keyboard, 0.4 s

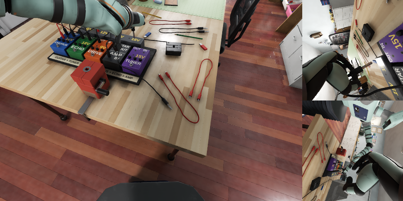R 412 174 317, -45 59 67, -87 -13 -48, 12, tips 14 22 90, 15 56 92, 6 36 63. L -73 288 538, -35 55 76, -91 -1 -41, 3, tips 15 -28 89, 15 -48 91, 5 -38 53. Base. Head -1 44. Camera 474, 0 84 54, 100 0 0

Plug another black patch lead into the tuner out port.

L> a2 f18 w7 i1 j1 x3 thumb -1 7 5 index -2 -5 5 middle 0 0 -1
